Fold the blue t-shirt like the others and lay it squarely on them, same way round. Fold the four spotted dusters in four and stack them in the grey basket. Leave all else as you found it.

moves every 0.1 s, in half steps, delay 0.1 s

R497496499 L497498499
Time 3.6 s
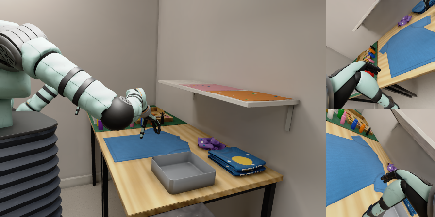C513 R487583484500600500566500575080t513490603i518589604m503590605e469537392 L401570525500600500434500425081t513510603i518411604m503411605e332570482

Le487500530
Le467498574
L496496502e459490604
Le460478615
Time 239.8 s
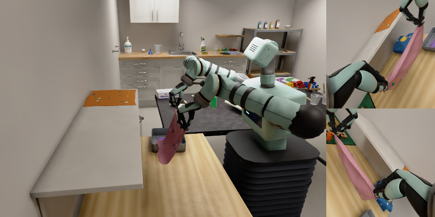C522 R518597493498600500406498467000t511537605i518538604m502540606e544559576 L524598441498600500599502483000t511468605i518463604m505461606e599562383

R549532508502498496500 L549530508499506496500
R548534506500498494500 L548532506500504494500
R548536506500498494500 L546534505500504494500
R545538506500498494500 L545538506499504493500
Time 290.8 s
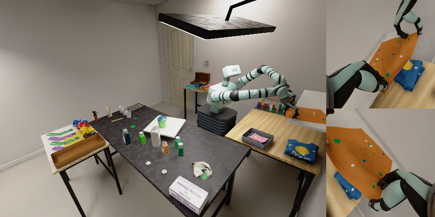C525 R720647485496600503578505438037t513513604i517564605m503563605e638616530 L749640526503600495450505586000t512467605i517463604m502460606e743589622

R509504491 L511502487
R511502491m500504501 L511502487
R511502489i500503500 L513502489500498500500
R511502489m500505501 L513502489
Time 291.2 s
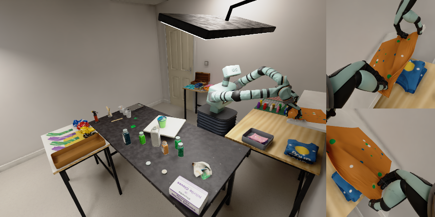C525 R723647483496600503578505438038t513513604i518565605m503564605e643617531 L751641522503600496449505586000t512467605i517463604m502460606e743593619

R509502491 L513502487
R509502491i500502501 L511502487
R509502491m500505501 L509500489
R506504495 L509500493
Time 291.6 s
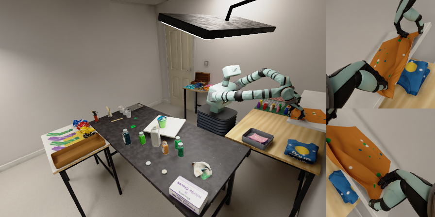C525 R725647480496600503578505438039t513513604i518565605m504566605e649619533 L754642519503600496449505586000t512467605i517463604m502460606e743596616

R504504498 L506500495
Rm500503501 L502498498
hold
hold
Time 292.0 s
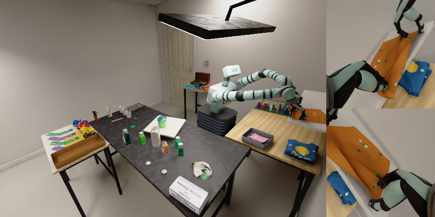C525 R726647480497600503578504438040t513513604i518565606m504567605e651619534 L755642518503600495449505586000t512467605i517463604m502460606e743597615

Rm500502501
Ri500503500
L500500500
Rm500501501
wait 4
R496504502495500494500m499501501
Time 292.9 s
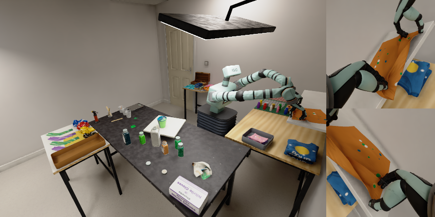C525 R726647479497600503578504438040t513513604i518566605m504566605e651619534 L755642518503600495449505586000t512467605i517463604m502460606e743597615

R494506505491500489500
R494506505491500487500i500501500e456500480
R494506503493500487500
R496506502495500492500i500499499
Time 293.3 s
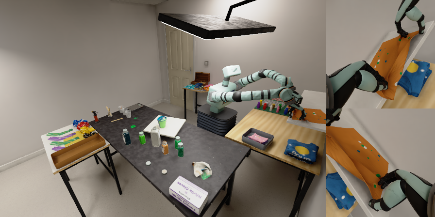C525 R726647480505600496578494438040t513514604i518567606m503567606e640618530 L755642518503600495449505586000t512467605i517463604m502460606e743597615

R500508502i500498500m501499500
Rt499498501m501499499
L500498500
Rt500501501i500497500m500496499
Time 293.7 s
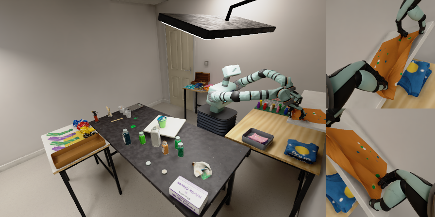C525 R725647480507600495578492438039t513514604i518565605m503566606e640618530 L755642518503600495449505586000t512467605i517463604m502460606e743597615

Rt500504500i500495500m500495500
R502508498i500495500m500495500
R504508496t500504500i500495500m500495500
Ri500495500m500495500
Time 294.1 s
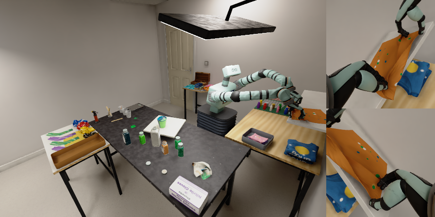C525 R726647480506600495578492438034t513514605i518561605m504561605e641618530 L754642518503600495449505586000t512467605i517463604m502460606e743597615

R506508497t500505500i500494500m500495500
R506508495i500494500m500495500
Rt500507500i500494500m500495500
R504508496i500494500m500495500
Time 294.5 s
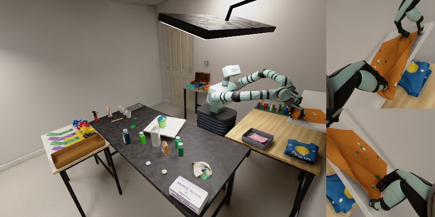C525 R726646479506600496578492438027t513515605i518554606m504555605e642618530 L754642518503600495449505586000t512467605i517463604m502460606e743597615

R506508497t500507500i500494500m500495500
R506508497t500507500i500494500m500495500
R504508496500500500500t500508500i500494500m500495500
R504510496500500502500t500509499i500494499m500495500
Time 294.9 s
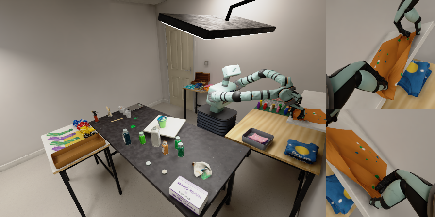C525 R727646479506600496578493438016t513519605i518546606m504548605e644619531 L754642518503600495449505586000t512467605i517463604m502460606e743597615

Rt500509499i500493499m500495500
Rt500509500i500494499m500495500
R502508500t500508500m500495500
Rt500508499m500494499
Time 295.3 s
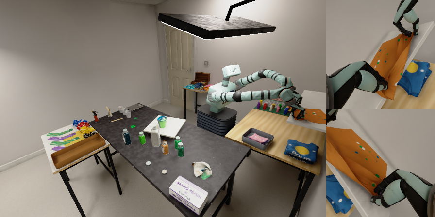C525 R727647479505600496578493438002t512525605i518539604m504542606e645619531 L754642518503600495449505586000t512467605i517463604m502460606e743597615

Rt500509499m500496500
Rt500509499
Rm500499500
Rt501509499
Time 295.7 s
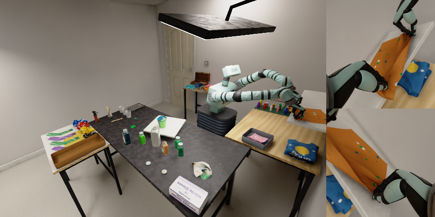C525 R727647478505600496578493438000t512530605i518538604m504538606e645619531 L754642518503600495449505586000t512467605i517463604m502460606e743597615

Rt501509499
Rt501509499
Ri500498499
Rt502514495i499492497m500496498
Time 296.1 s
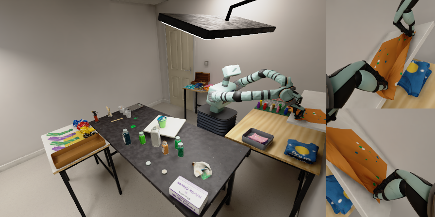C525 R727647478506600496578493438000t512533606i518539605m503539606e644619531 L754642518503600495449505586000t512467605i517463604m502460606e743597615

R498508500502500502500t503526489i498486493m501492495
R496506502505500506500t504533484i497483490m501490494
R494504505505500508500
R491502509505500508500t505528486
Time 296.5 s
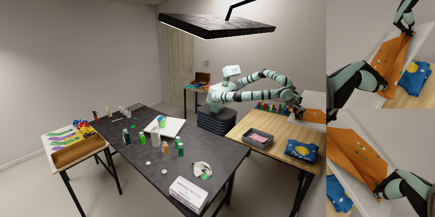C525 R727647479502600498579497438000t511539604i518537604m504538605e646619532 L755643518503600495449505586000t512467605i517463604m502460606e743597615

R487502511i497484491
R485502513
R485500513
R487498509
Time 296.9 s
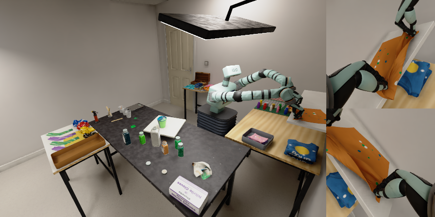C525 R725647481500600499579499438000t511540604i518538604m504538605e643618531 L755642518503600495449505586000t512467605i517463604m502460606e743597615

R493494507
R497488506
R497484506500500498500 L500498504
R497486506
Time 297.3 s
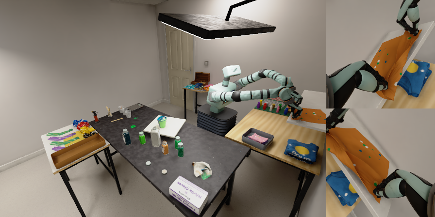C525 R724646481501600500579499438000t512540604i518538604m504538605e641617531 L755642518503600495449505586000t512467605i517463604m502460606e743597615

hold
R498496504498500500500
Rt501497500i499503501m499504500
hold
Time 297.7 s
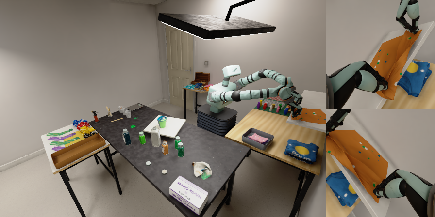C525 R723645481501600499579498438000t512540604i518538604m504538605e641617531 L755642518503600495449505586000t512467605i517463604m502460606e743597615

hold
Rt501502499i500498499m500501500
hold
Rt501502499i501499499
Ri500499500
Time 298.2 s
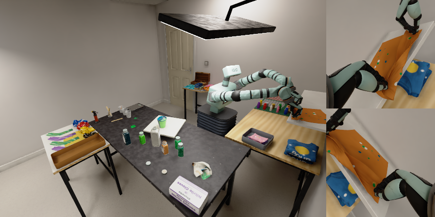C525 R723645481501600499579498438000t511538604i519542605m503541605e641616531 L755642518503600495449505586000t512467605i517463604m502460606e743597615

hold
Rm499501501
Rt500499499i501500500m499503501
R500496502t500491500i501508501m499510501
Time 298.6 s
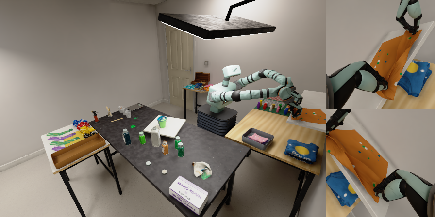C525 R723645481501600499579498438000t511537603i519542606m503542605e641617531 L755642518503600495449505586000t512467605i517463604m502460606e743597615

R502496500500500498500t500481501i501516502m499518502
R502498498t501480500i501516500m500515500
R502498498498500498500t500486500i500516500m501512500
R502500498t500494500i499509498m501506499
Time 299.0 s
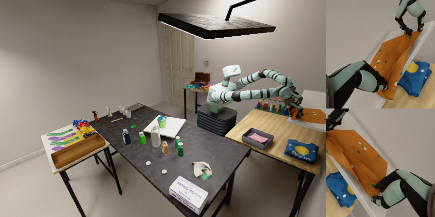C525 R724645480502600498579497438026t512519604i520557607m502559606e641617531 L755642518503600495449505586000t512467605i517463604m502460606e743597615

R502502500m501503500
R502502500t501500501i499501499
R500504502
R498506504t501501500i499499499m500499499
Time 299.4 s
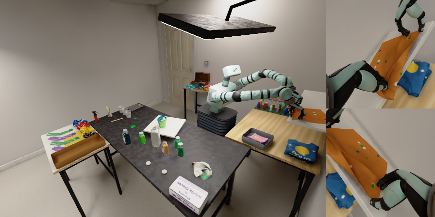C525 R725646479502600498579497438032t512517604i519561606m503562606e642618531 L755642518503600495449505586000t512467605i517463604m502460606e743597615

R498506504
R498504502
R498504504
R498506504
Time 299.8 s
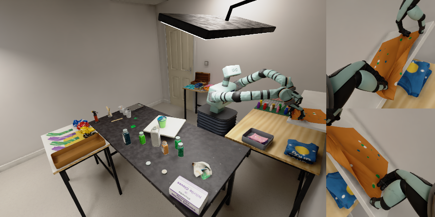C525 R725647480503600498579497438029t512519604i518560605m503560605e642618530 L755642518503600495449505586000t512467605i517463604m502460606e743597615

hold
Rt501499501
hold
Rt501498501
hold
Rt500502500i500497500m500497500
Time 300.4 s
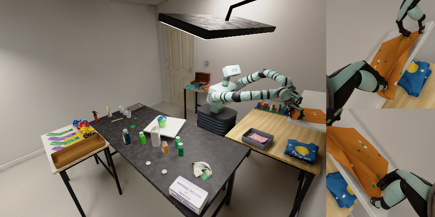C525 R724647480502600498579497438028t512519604i518560605m503560605e642618530 L755642518503600495449505586000t512467605i517463604m502460606e743597615

R502506500t500504500i500496500m500496500
Rm500496500
R502506500i500496500m500496500
R504506498t500505500i500496500m500496500
Ri500496500m500496500
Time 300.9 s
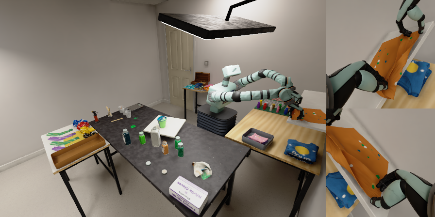C525 R725647480502600498579497438024t512519605i518555605m503555605e643619531 L754642518503600495449505586000t512467605i517463604m502460606e743597615

R504506500t500506500i500496500m500496500
R504506498t500506500i500496500m500496500
Rt501506499i500496500m500496500
R504508500t501507499i500496500m500496500
